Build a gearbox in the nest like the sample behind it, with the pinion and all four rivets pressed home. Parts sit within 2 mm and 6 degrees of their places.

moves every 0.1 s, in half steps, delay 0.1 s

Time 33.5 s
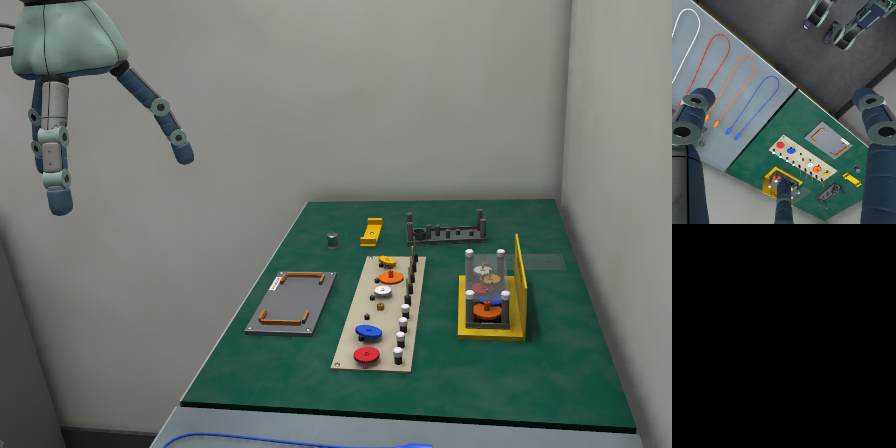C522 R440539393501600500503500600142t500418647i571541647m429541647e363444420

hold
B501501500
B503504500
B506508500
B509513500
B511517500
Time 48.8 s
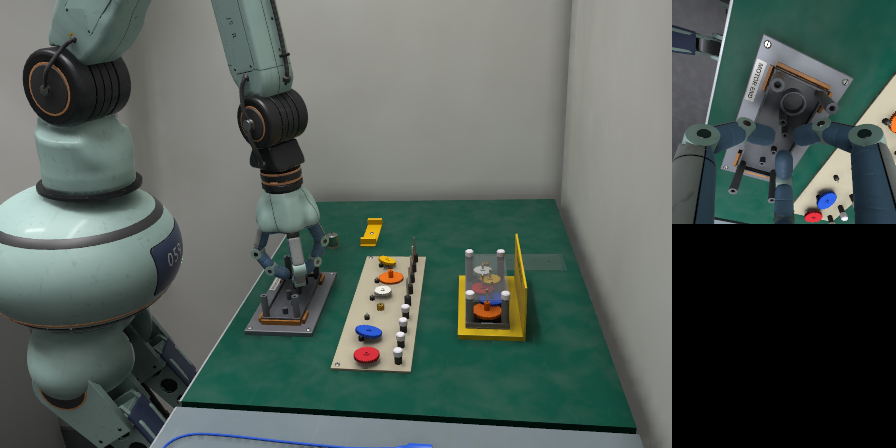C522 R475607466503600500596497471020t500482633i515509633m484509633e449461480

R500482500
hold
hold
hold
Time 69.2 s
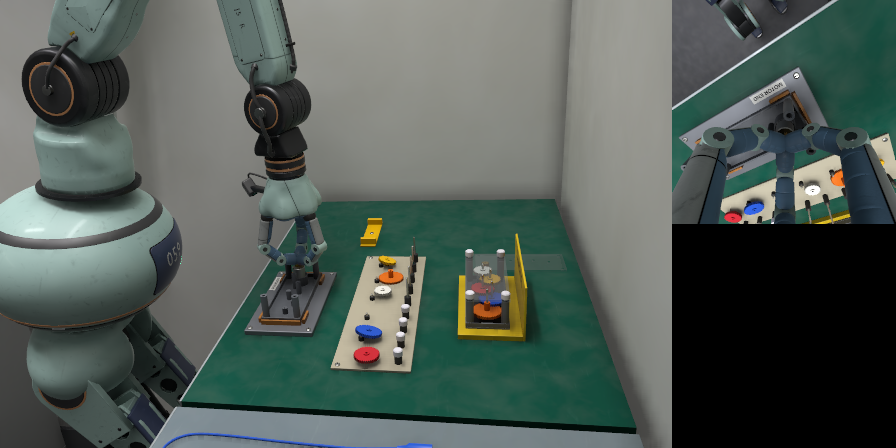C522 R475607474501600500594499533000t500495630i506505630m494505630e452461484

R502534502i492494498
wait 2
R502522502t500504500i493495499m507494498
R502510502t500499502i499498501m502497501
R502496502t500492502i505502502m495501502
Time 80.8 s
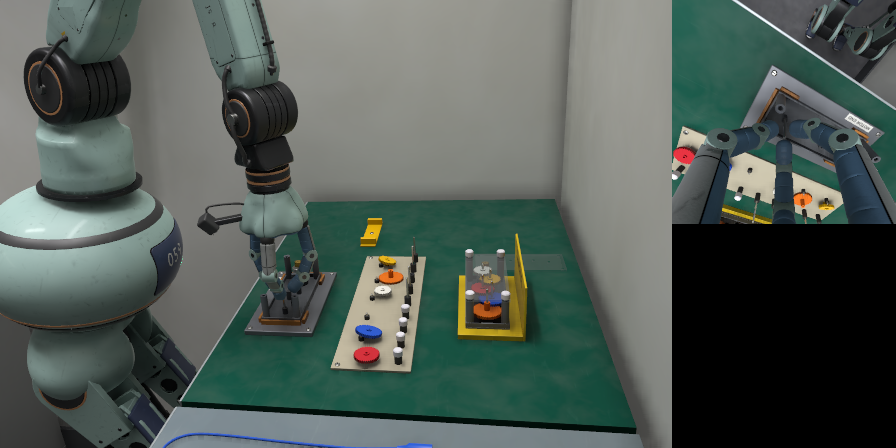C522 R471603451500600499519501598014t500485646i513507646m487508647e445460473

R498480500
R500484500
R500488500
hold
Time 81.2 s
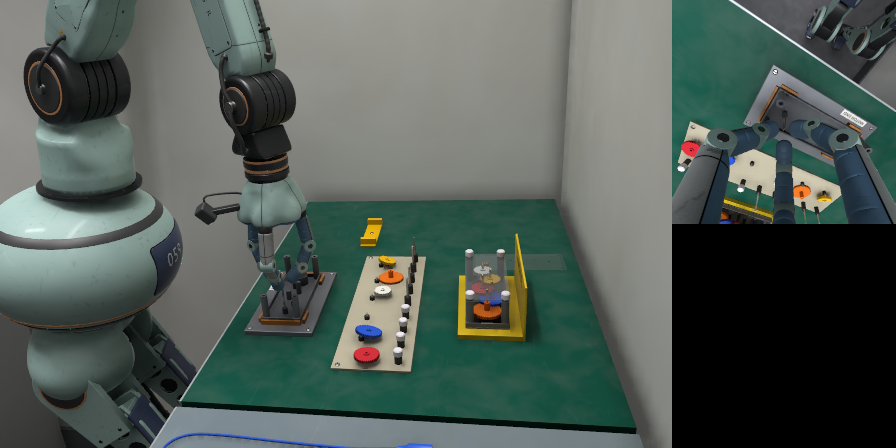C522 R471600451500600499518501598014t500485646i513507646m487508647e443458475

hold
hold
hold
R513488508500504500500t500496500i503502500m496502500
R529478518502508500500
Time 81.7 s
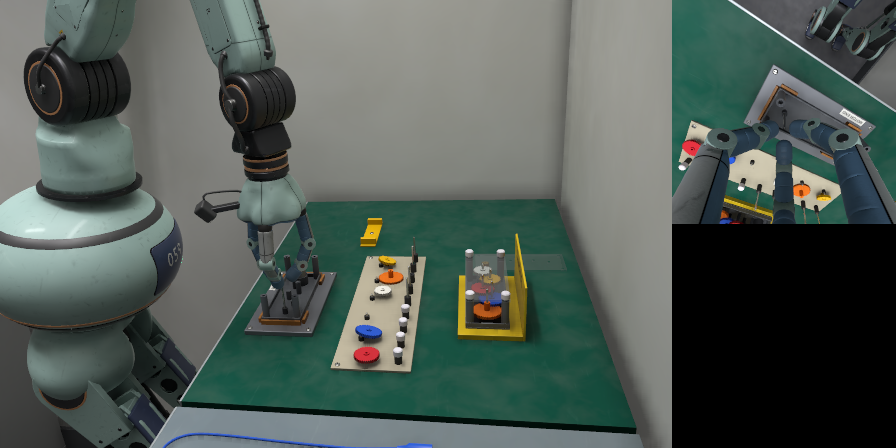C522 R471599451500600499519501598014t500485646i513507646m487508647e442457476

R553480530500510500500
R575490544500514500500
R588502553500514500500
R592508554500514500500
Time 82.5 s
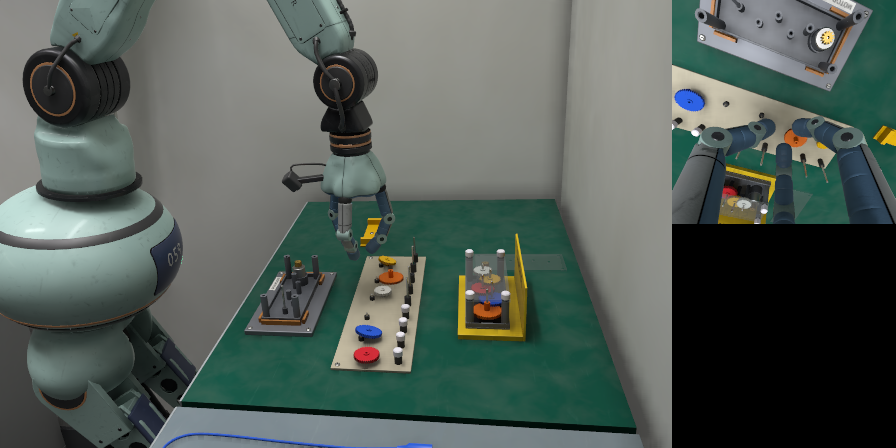C522 R504600471500600500538500592022t500481646i516509646m483510647e458466486

R540536524500508498500
R517532509500504498500
R504518503
hold
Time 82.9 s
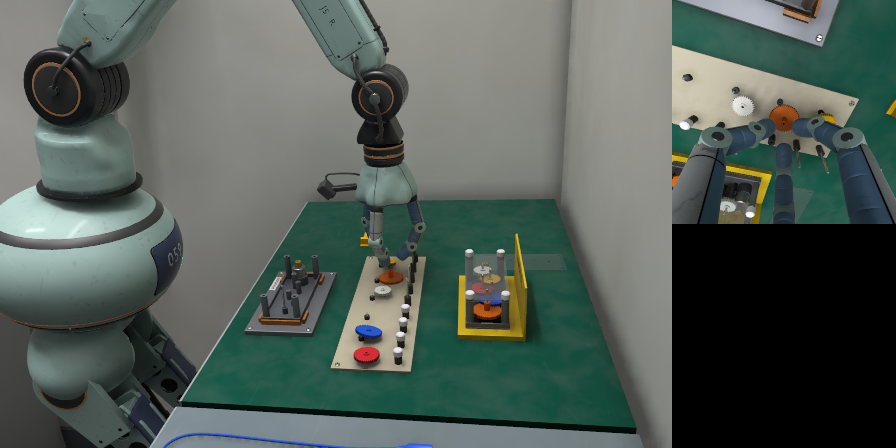C522 R511607475500600500543500590022t500481646i516509646m483510647e464472487

hold
R500500500500502500500
hold
hold
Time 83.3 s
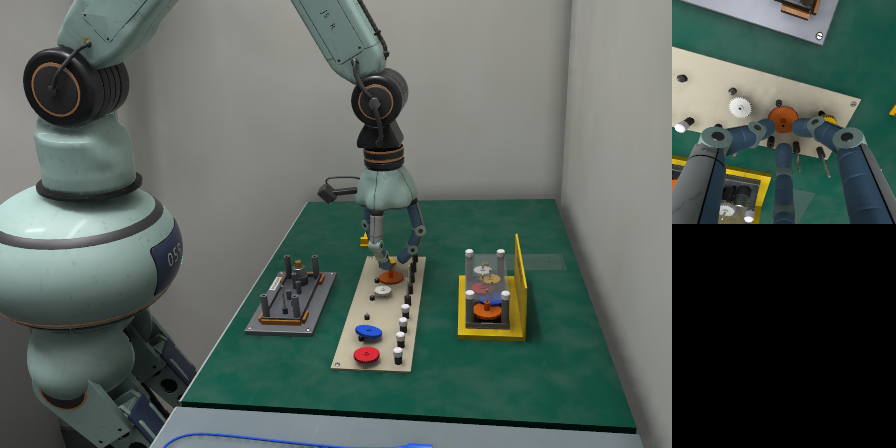C522 R511607476500600500544500590022t500481646i516509646m483510647e464472487

R498506498
R498514498
R500520498
R500520500
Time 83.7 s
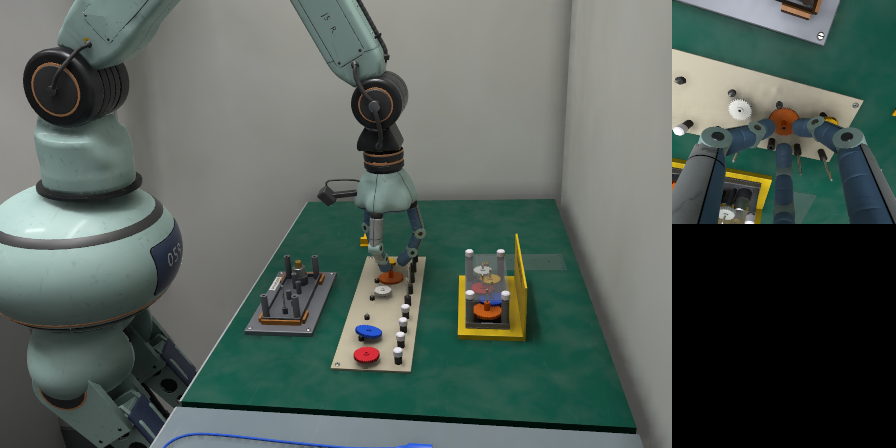C522 R511609475501600500544500590022t500481646i516509646m483510647e465474486

R500516500
R500512500
hold
R500502500
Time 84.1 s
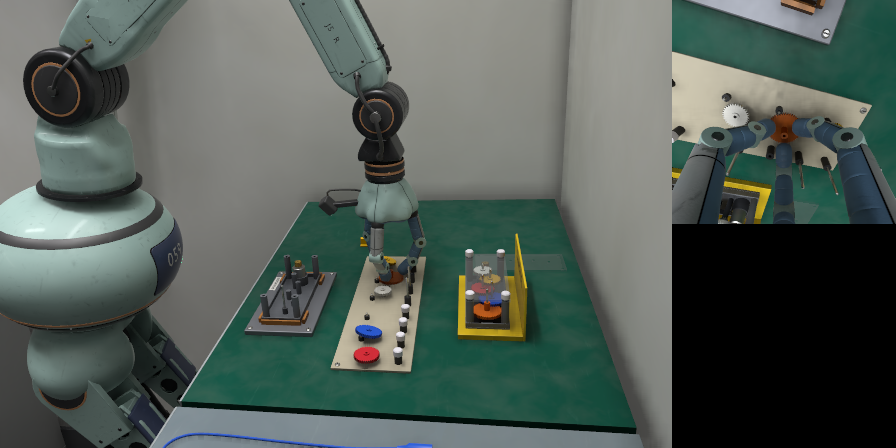C522 R511612475500600500544500590022t500481646i516509646m483510647e466476486

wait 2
Rt500505500i496498500m505497500
hold
Ri496498500m505497500
Rt500505500i496498500m505497499
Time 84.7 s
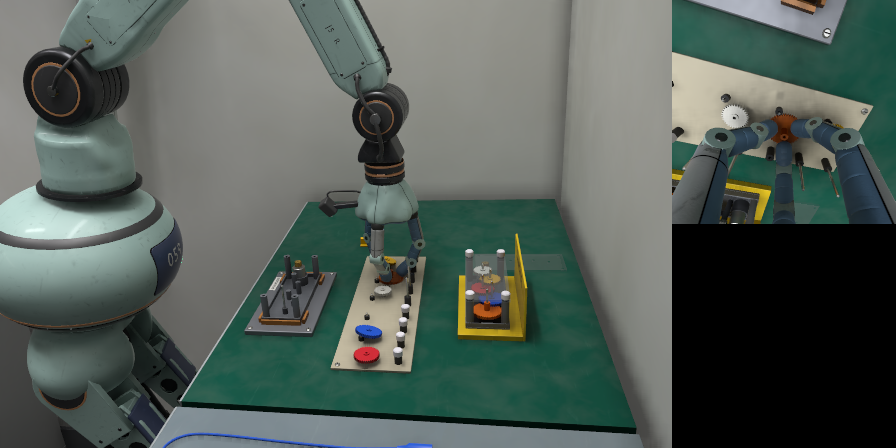C522 R511612475501600500544500590014t500485646i513508646m487507647e466476486

Ri496498500m505497500
Rt500505500i496498500m505497500
Rt500505500i496497500m504498500
Rt500501499i498499499m503499498
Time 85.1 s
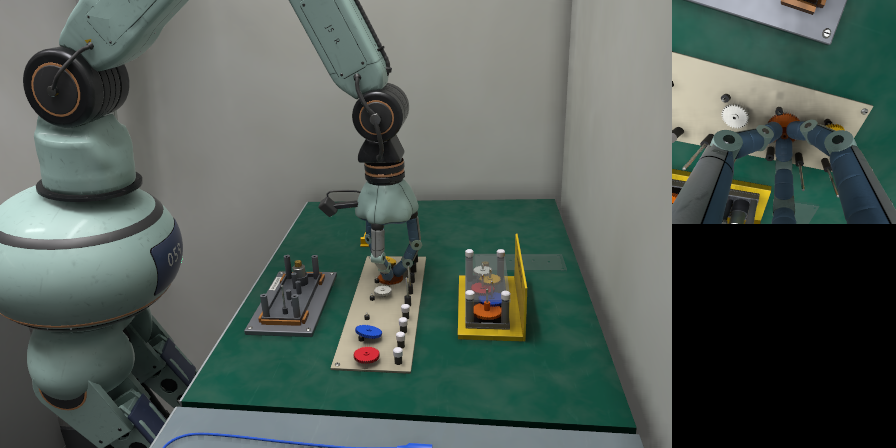C522 R511612475501600500544500590005t500490647i510506647m491505647e466475486

Rt500504497i493496496m507496495
Rt500505497i492496495m508495495
Ri493496496m506496496
hold
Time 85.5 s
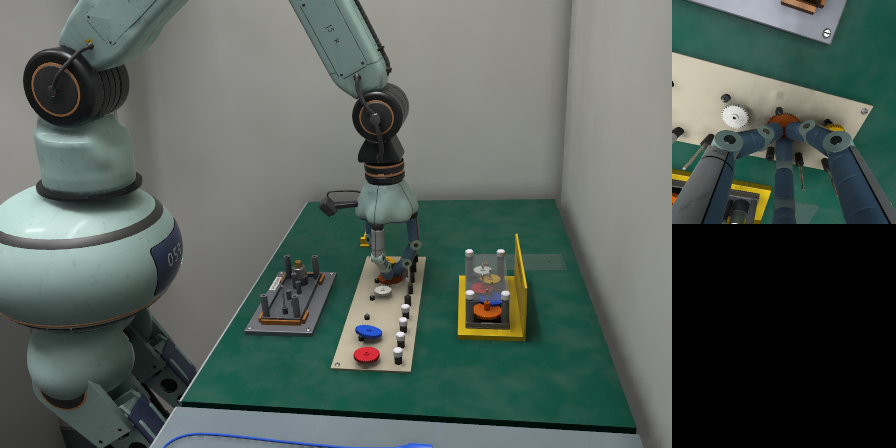C522 R511612475500600500544500590003t500490646i509505646m492505646e466476486

hold
R500484500t500505497
R500466500500498500500
R493452495500496500500
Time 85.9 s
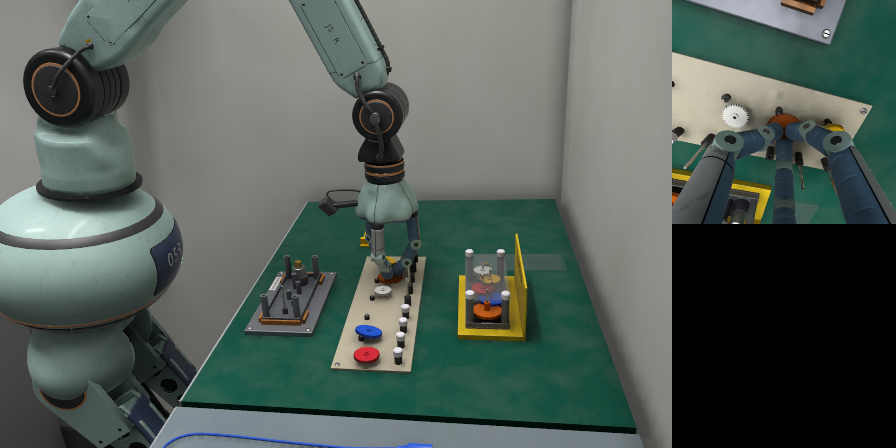C522 R511610475501600500543500590003t500490646i509505646m492505646e464473487

R480448488500494500500
R454452473500490500500
R430460461500488500500
R415470452500486502500
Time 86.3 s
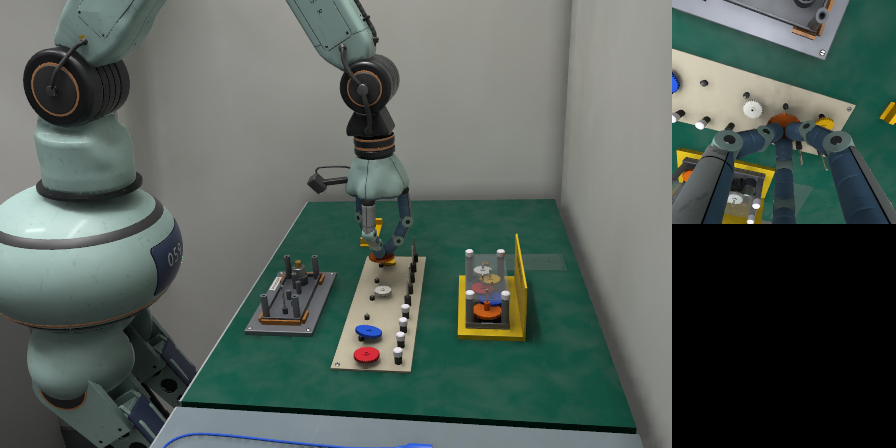C522 R504599471501600500538500593003t500490646i509505646m492505646e455464485

R414478450500486502500
R414484450500486502500
R412490449500486502500
R417498452500486502500
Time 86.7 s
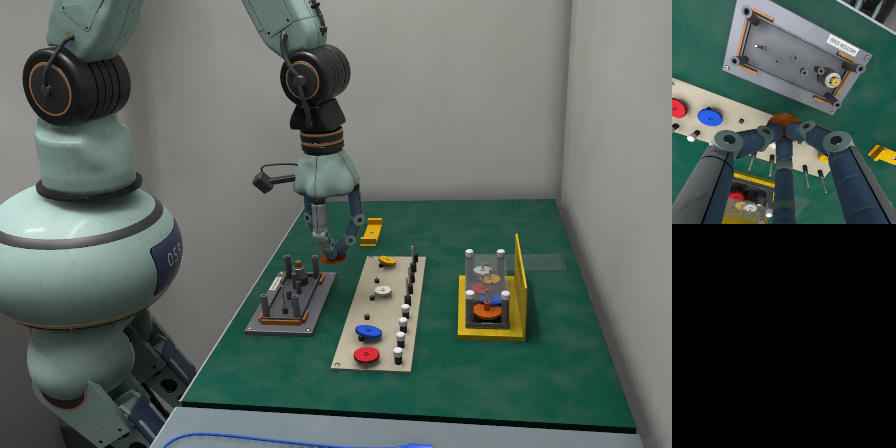C522 R485595460501600500528500596003t500490646i509505646m492505646e444457480

R430506459500488500500
R451514471500490502500
R471516482500492502500i494496496m505495497
R489512494
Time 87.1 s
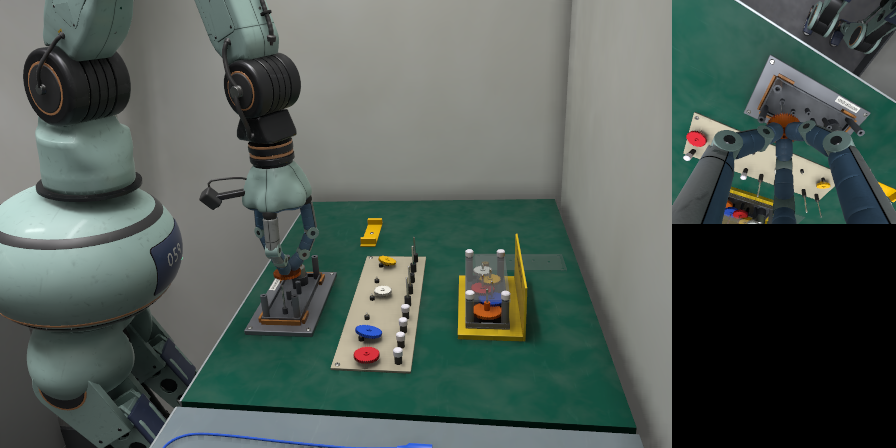C522 R472597452500600500520500598003t500490646i509505646m492505646e441456476

hold
R500500500
hold
hold
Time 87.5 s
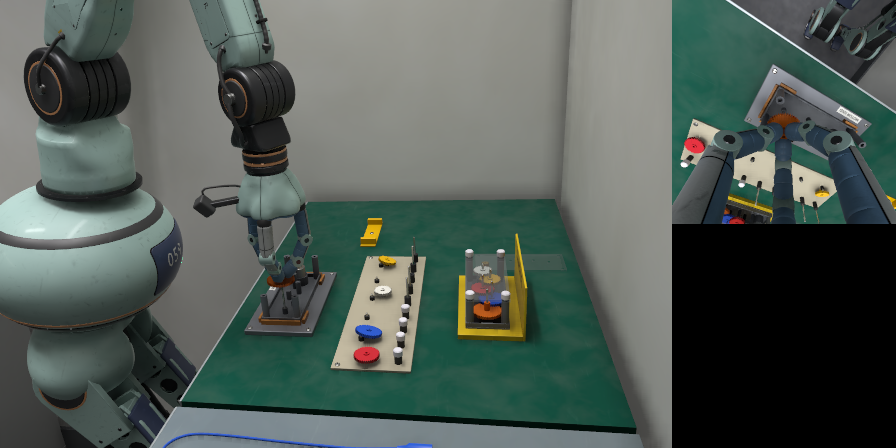C522 R471597451500600500519500598003t500490646i509505646m491504646e441456476

hold
R500504500
R500506500
R500508500
R500508500
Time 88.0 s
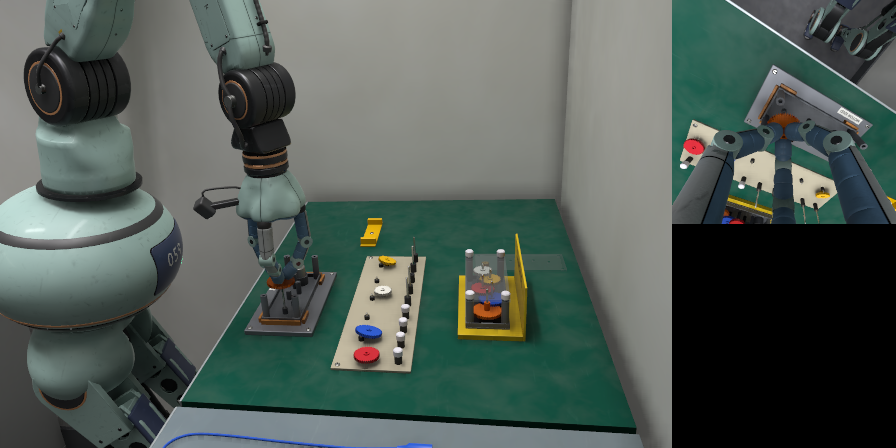C522 R471599451500600500519500598003t500490646i509505646m491504646e442457475

R500508500
R500506500i495497497m507496496
hold
hold
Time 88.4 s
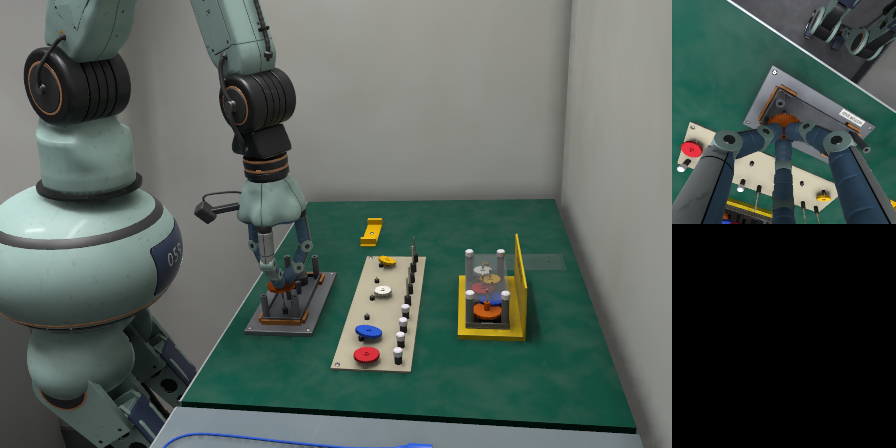C522 R471600451500600500519500598003t500490646i509505646m492504646e443458474

hold
R500510500
R500522500
R500530500
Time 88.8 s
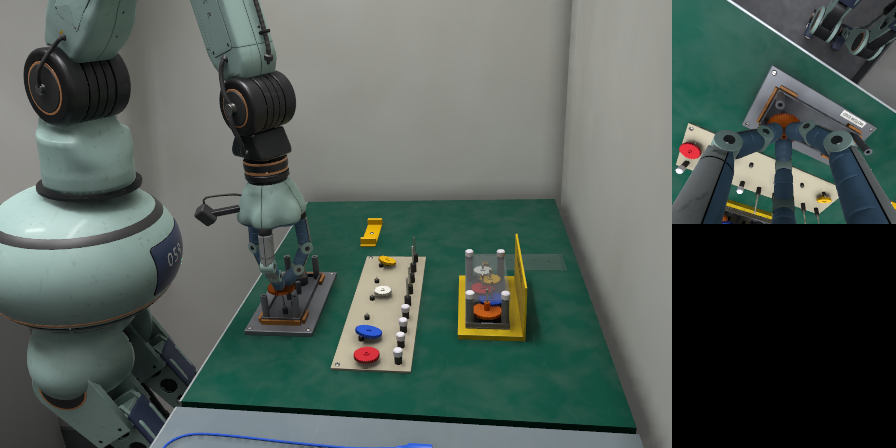C522 R471602451500600500519500598003t500490646i509505646m492504646e445459473

R500530500
R500526500
R500520500
hold
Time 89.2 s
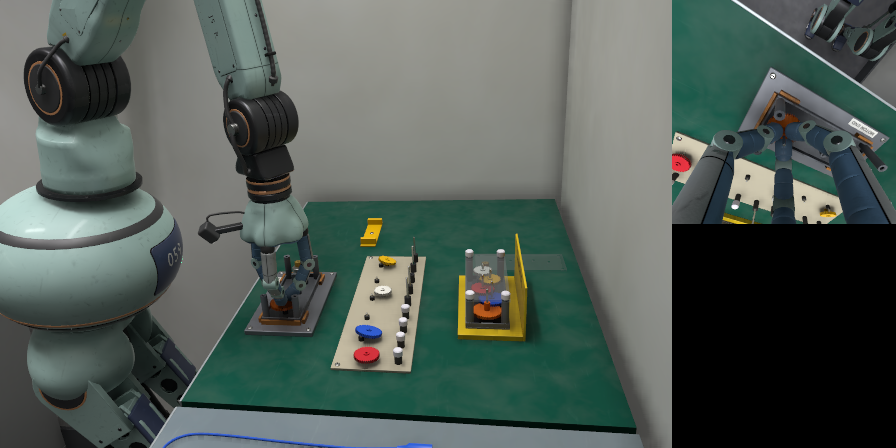C522 R471608451500600500519500598003t500490646i509505646m492504646e449463471

hold
hold
R500502500t500503499i497498499m503498499
Rt500501500i499500500m501500500
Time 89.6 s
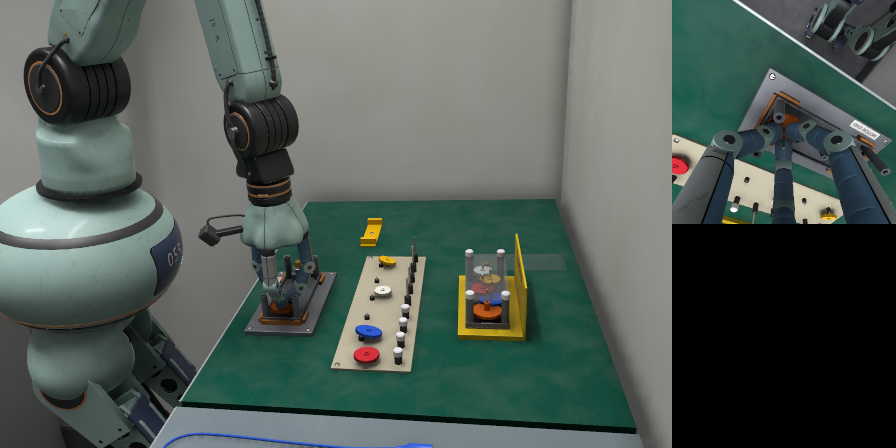C522 R471608451500600500519500598004t500490646i509505646m492504646e449464471

R500500500t500498500i502501500m498501500
Rt500496500i504502500m496502500
Rt500495499m496502499
Rt500497500m496502500
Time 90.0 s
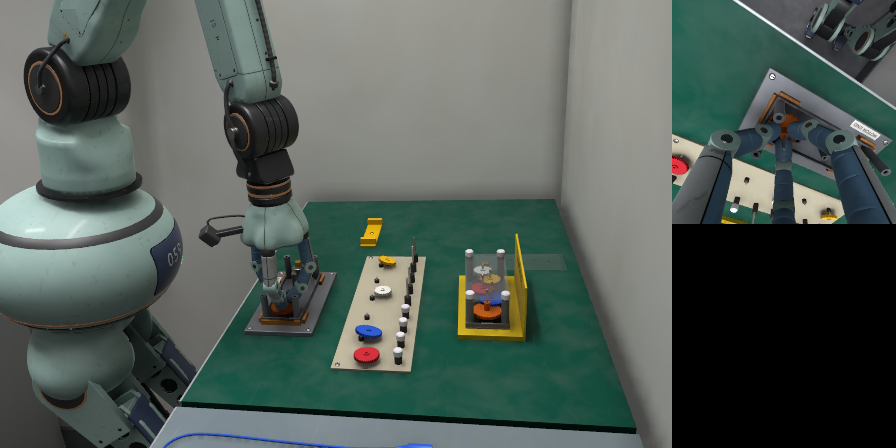C522 R471608451500600500519500598011t500486646i512507646m489506646e449464471

Rt500498500m497502500
Ri501501500
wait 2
R500494500
R500486500t500499500
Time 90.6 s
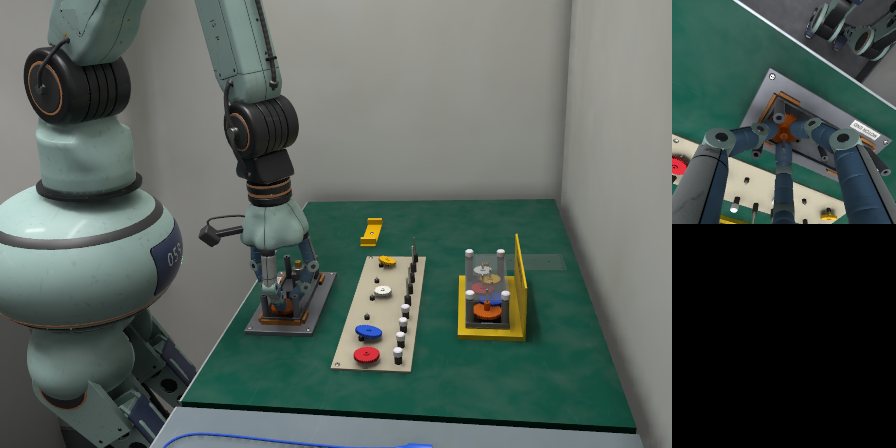C522 R471608451500600500519500598016t500484646i514508646m486508646e449463471

R500476500
R500468500
R500470500
R500476500
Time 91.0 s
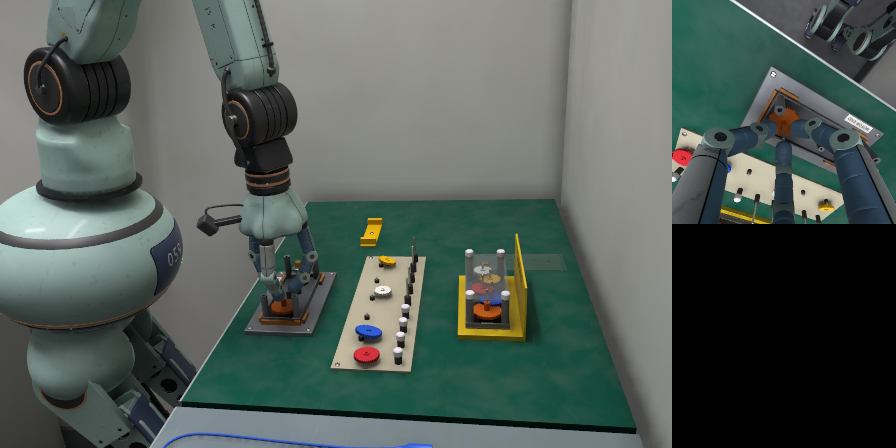C522 R471603451500600500519500598017t500483646i514508646m486508646e444459474

R500486500
hold
hold
hold
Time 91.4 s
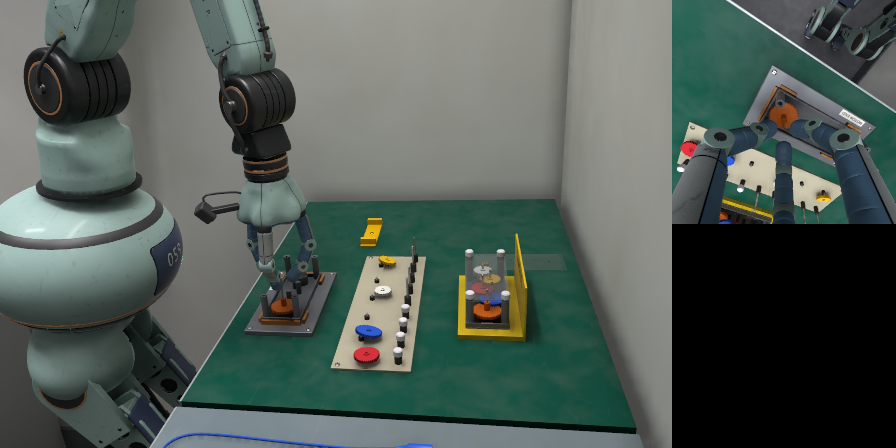C522 R471600451500600500519500598017t500483646i514508646m486508646e443458474

R508486499500506500500t500502500i497498499m503499499
R522474500500512500500t500505498i493496496m508496496
R552474504500522500500t500502500i497498499m503498499
R580480505500530500500t500499501i502501501m498501501
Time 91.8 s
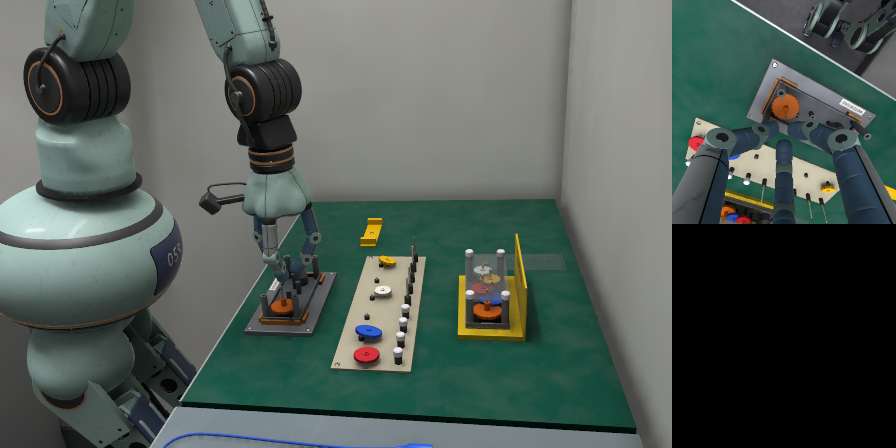C522 R476596452500600500528500596007t500487645i509505644m491506644e443457477

R599488504500532500500
R605496505500532500500
R605506505500532498500
R601512504500532498500
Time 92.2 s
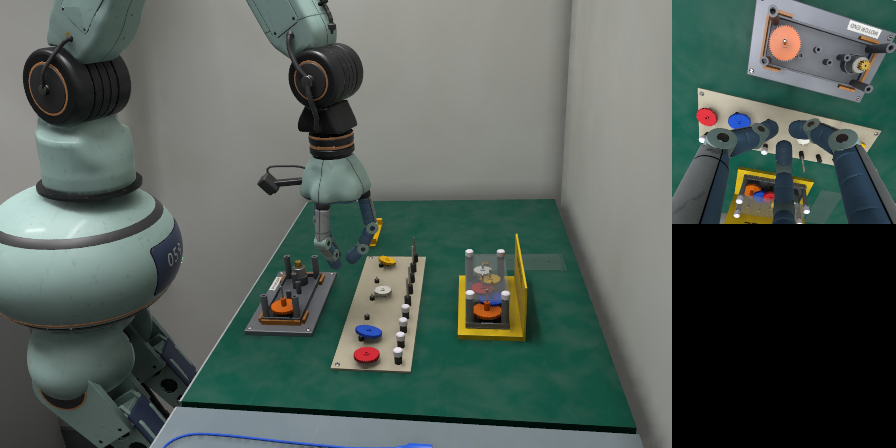C522 R499595453500600500550500586014t500485647i513507646m487508646e452463478

R591518505500532498500
R575524504500528498500
R548524503500520498500
R524522502500512498500
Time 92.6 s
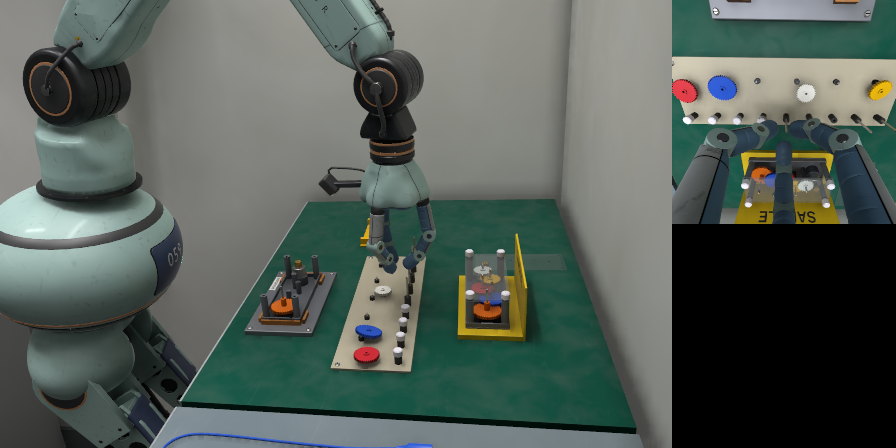C522 R515599454500600500567500574014t500485647i513507646m487508646e461472477

R508514499498506498500
hold
R498500500500500500500
hold
hold
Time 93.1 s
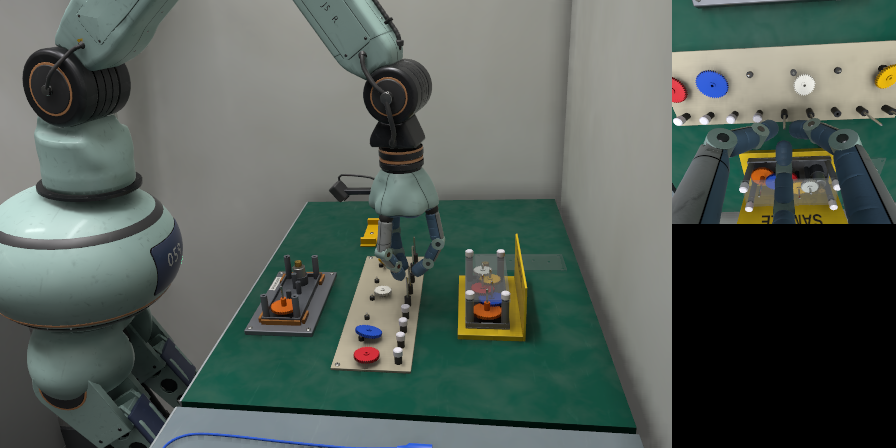C522 R516601454500600500569500573014t500485647i513507646m487508646e462474477

R500506500
R500512500
R500516500
R500518500
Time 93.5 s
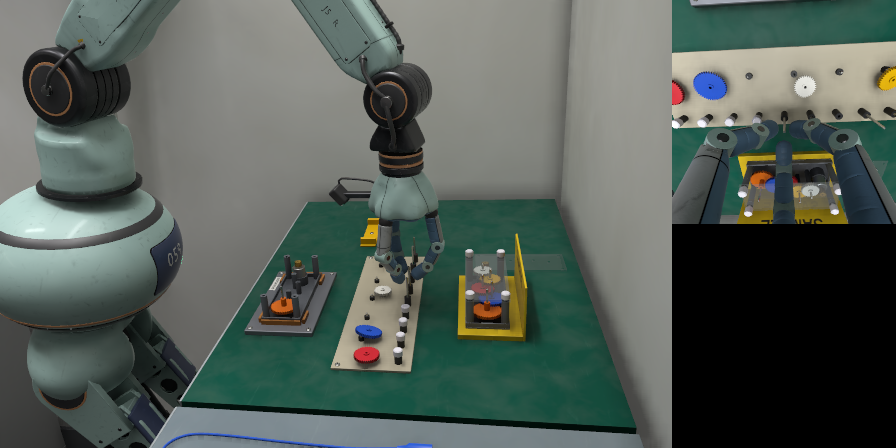C522 R516603454500600500569500573014t500485647i513507646m487508646e463475476

R500516500
R500512500
hold
hold
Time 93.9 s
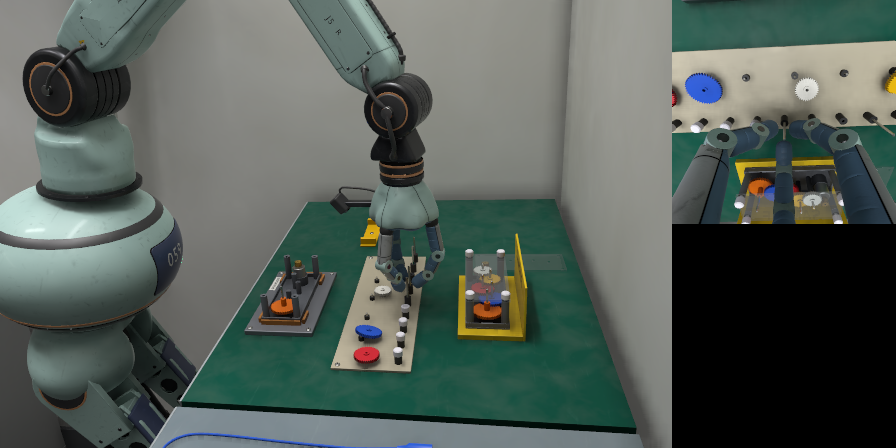C522 R516606454500600500569500573014t500485647i513507646m487508646e464476476

hold
Rt500505500i496498501m504498501
hold
Rt500506500i496497500m504497500
Rt500505499i495497499m506497499
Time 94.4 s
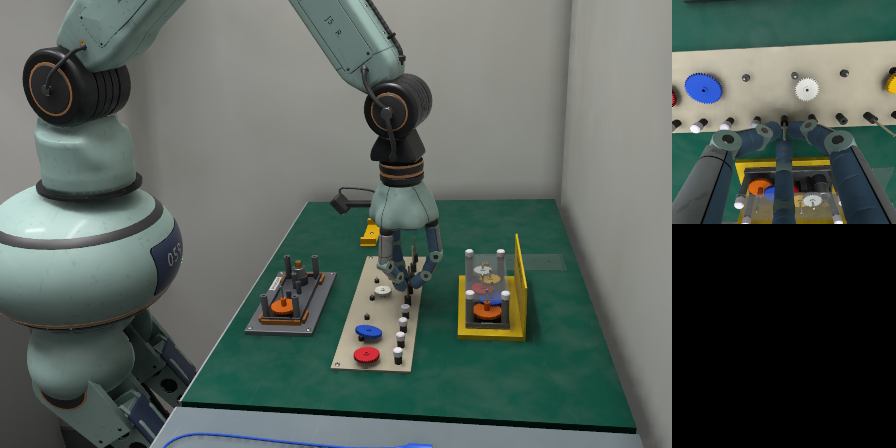C522 R516606454500600500569500573006t500489647i510506647m490506647e464476476

Rt500505500i495497500m505497500
Rt500505500i495497500m505497500
Rt500501499i497499498m503498498
Rt500502498i496498497m504498497
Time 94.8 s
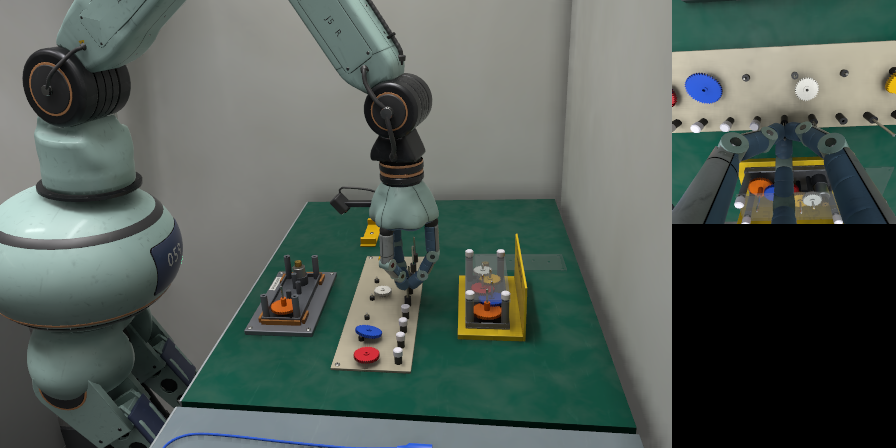C522 R516606454500600500569500573000t500493647i507504648m493504648e464476476

hold
Ri497498498
Rt500502499
R500492500
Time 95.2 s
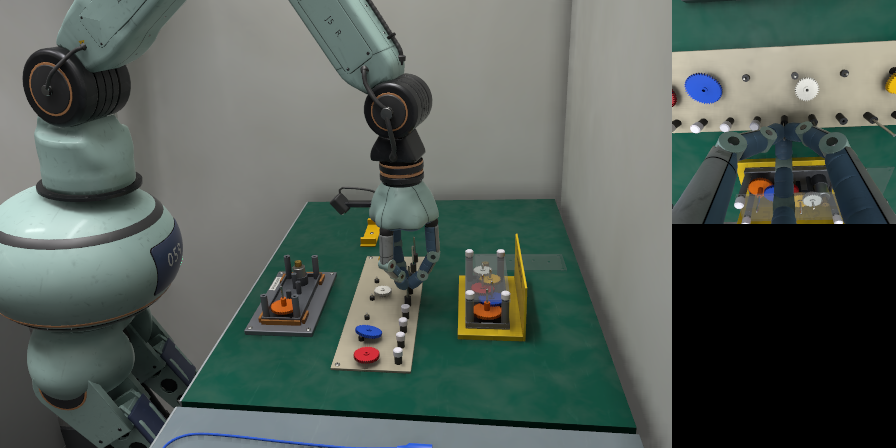C522 R516606454500600500569500573000t500493646i507504647m493504647e464476476

R500476500
R494464501500506500500
R484460501500518500500
R469460500500526500500
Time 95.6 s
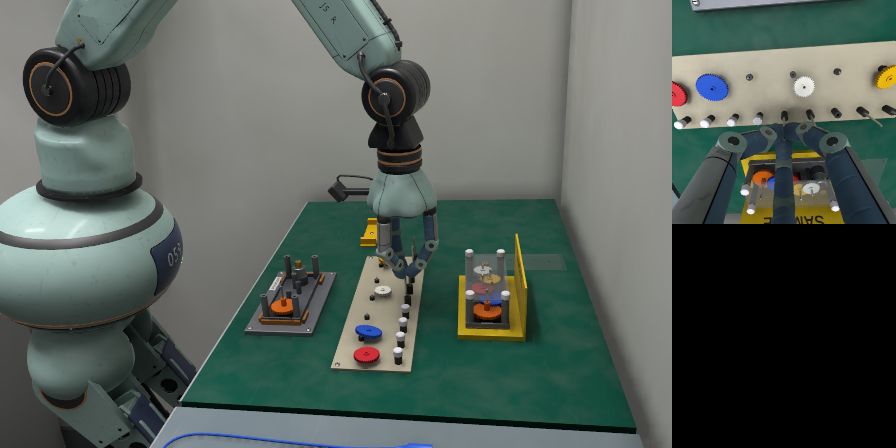C522 R514599454501600500573500568000t500492646i507504647m493504647e460472477

R455464502500532500500
R444470504500534500500
R440472503500534500500
R438476503502534502500
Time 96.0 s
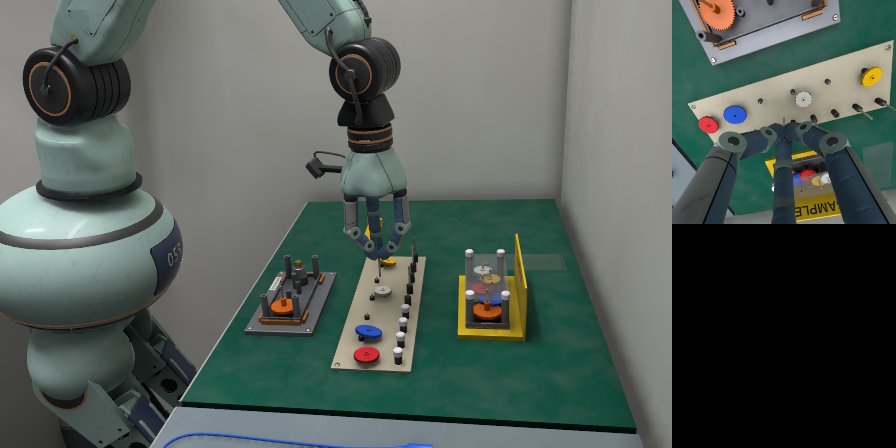C522 R503592454501600499588499548000t500492646i507504647m493504647e452463479

R438480503502534502500
R440486503500534502500
R440488503500536500500
R447494502500534500500
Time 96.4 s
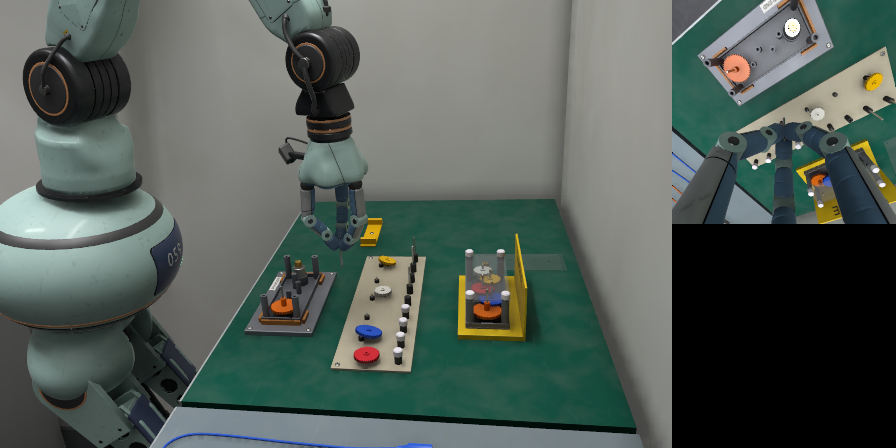C522 R490589455501600500597499523000t500492646i507504647m493504647e443456481

R457502502500528502500
R469508500500522502500
R482510501500516502500
R494508501500510500500
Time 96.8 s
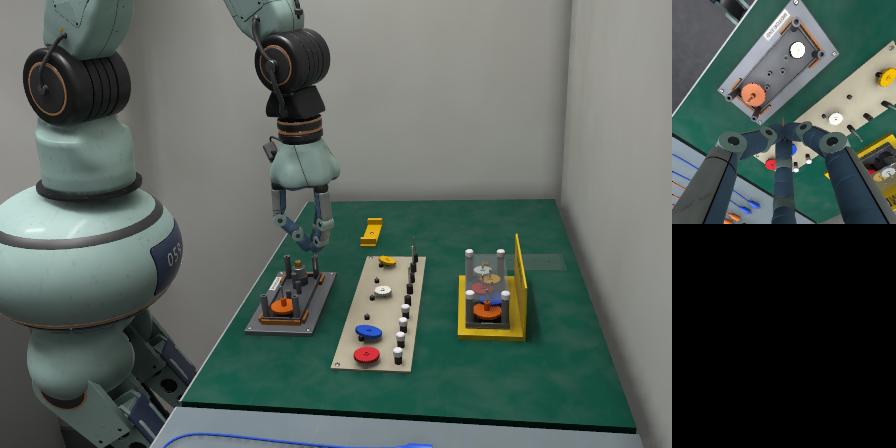C522 R483590455500600499600500506000t500492646i507504647m493504647e441455481

hold
R500502500
hold
hold
R486508501
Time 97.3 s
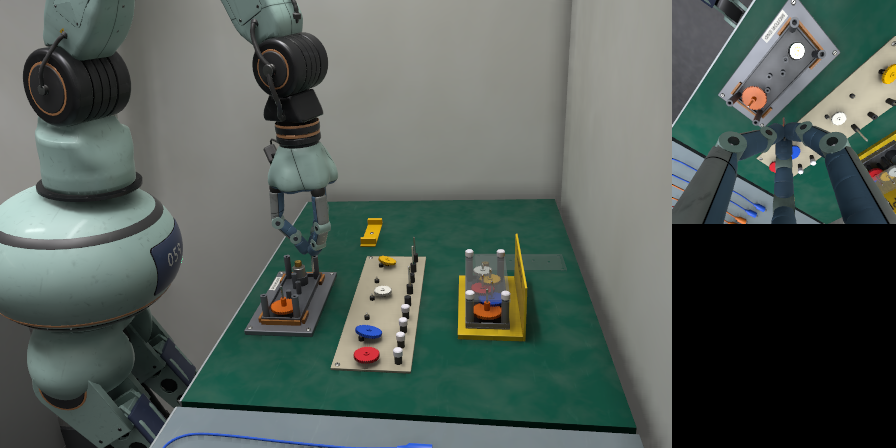C522 R482590455500600500600500504000t500492646i507504647m493504647e441455480

R469518504
R460526507
R462534507
R475536505
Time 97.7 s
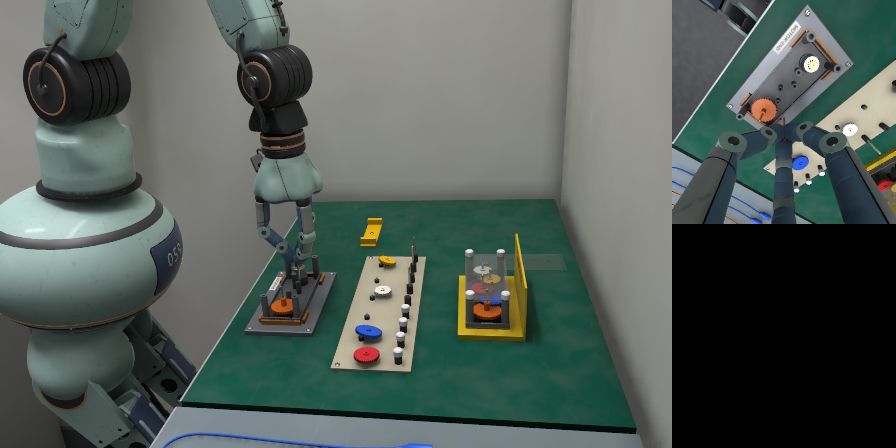C522 R475596456501600500600499504000t500492646i507504647m493504647e442456479

R491532502
R500526500
R500522500
R500520500i496499498m503498498
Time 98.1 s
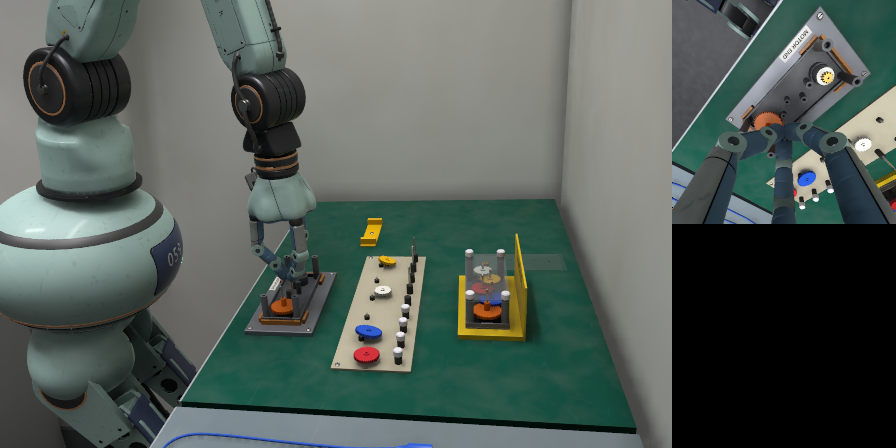C522 R474602457500600500600500504000t500492646i507504647m493504647e446459477

R500518500
hold
hold
R500500498
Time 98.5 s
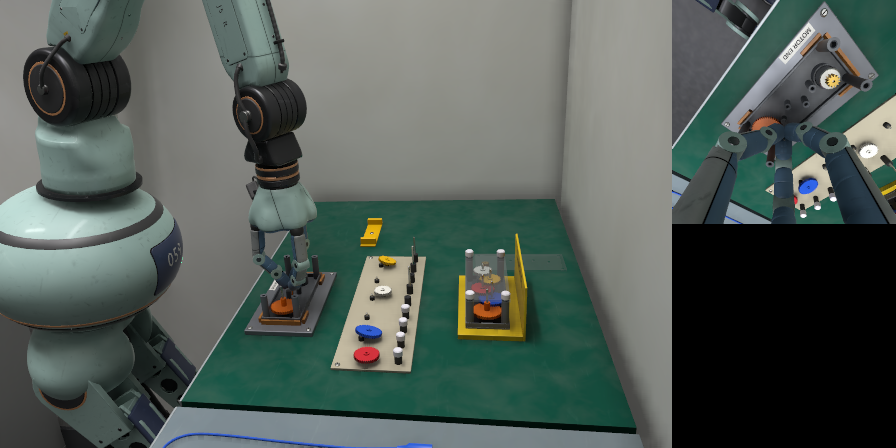C522 R474604457500600500600500504000t500492646i507504647m493504647e448461476

hold
R500500500t500501499i498499499m502499499
Ri499500500m501500500
Rt500499500i501501500m499501500
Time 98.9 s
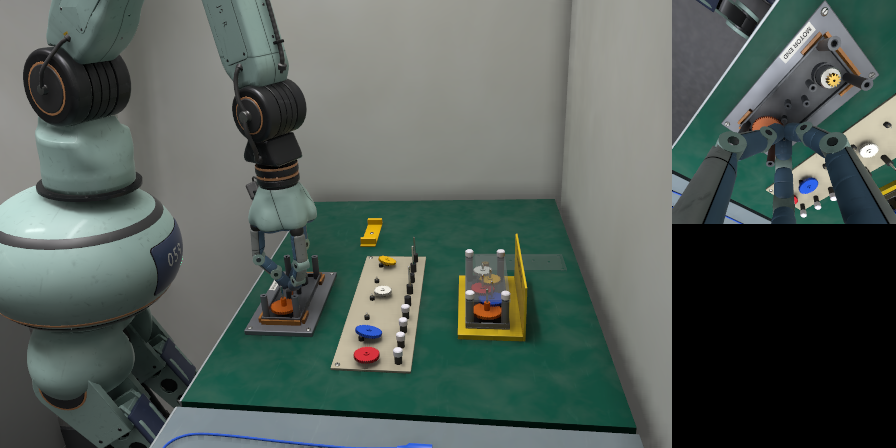C522 R474604457500600499600500504000t500492646i507504647m492504647e448461476

Rt500497500i503502500m497502500
Rt500495500i504503499m496502499
Rt500494500i505503500m495503500
hold
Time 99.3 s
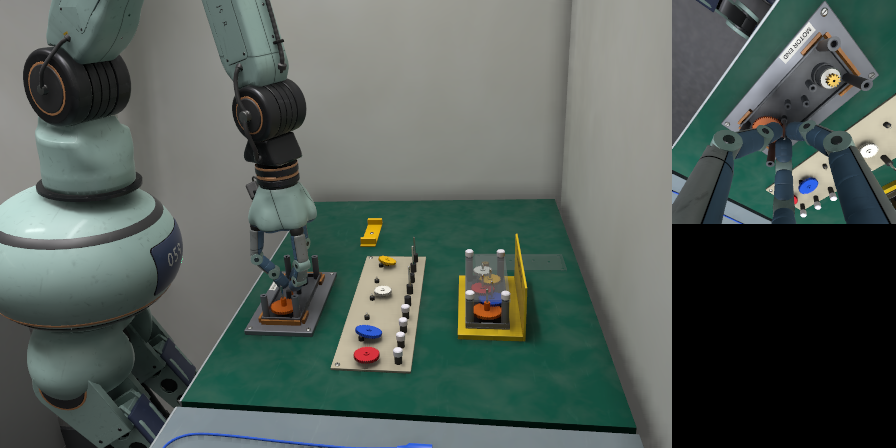C522 R474604457500600499600500504009t500487646i511506646m489506646e448461476

Rm498501500
hold
hold
hold
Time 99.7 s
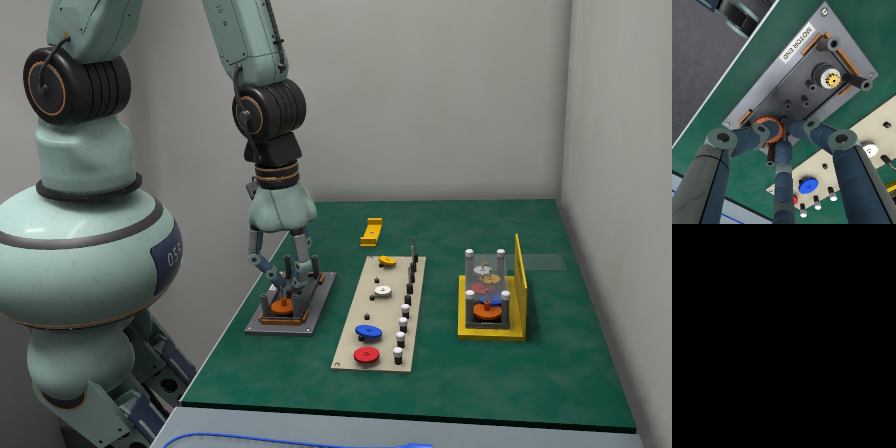C522 R474604457500600499600500504014t500485646i513508647m487507646e448461476

R500494500
R500488500
R500482500
R500480502
